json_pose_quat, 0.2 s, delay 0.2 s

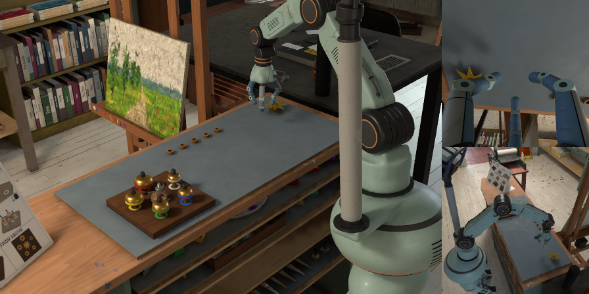R 547 -125 998, 0 0 -100, 36 93 1, 54, tips 0 -35 146, 30 17 147, -30 17 147. Base. Camera -750 1224 1877, 65 -58 -49, -67 -74 -3
{"arm": {"position": [0.547, -0.125, 0.998], "rotation": [0.001, 0.185, 0.983, 0.003], "gripper": 0.054, "thumb": [0.000, -0.035, 0.146], "index": [0.030, 0.017, 0.147], "middle": [-0.030, 0.017, 0.147]}, "base": [0.000, 0.000, 0.000]}

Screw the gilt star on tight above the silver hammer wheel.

{"arm": {"position": [0.581, -0.212, 0.987], "rotation": [0.004, 0.185, 0.983, 0.000], "index": [0.030, 0.017, 0.146], "middle": [-0.030, 0.018, 0.147]}}
